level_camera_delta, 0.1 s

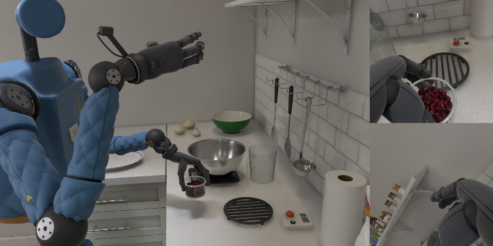R -29 55 848, 18 -16 97, 98 -6 -19, 96, tips 17 -13 122, 29 106 124, 6 107 125, -18 107 121. L 6 579 1118, 16 90 -42, -93 0 -36, 73, tips 16 -6 124, 28 -95 125, 6 -95 125, -17 -92 121. Camera 702, -1 29 96, 100 5 0

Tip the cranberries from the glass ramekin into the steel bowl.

R500500500 L507459531500503500486t503471497i499514502m500510499r500500500
